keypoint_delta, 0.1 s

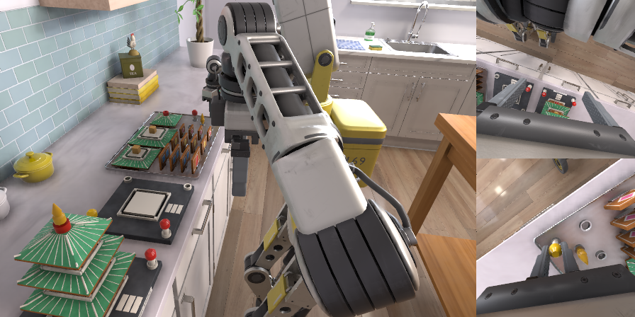R -80 556 1185, 0 100 0, -47 0 -88, 23. L 13 283 410, 0 100 0, -2 0 -100, 110. Base. Camera 1516, 2 55 84, 100 -4 0

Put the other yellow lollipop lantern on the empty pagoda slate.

R499496500498500496502500503 B500500500
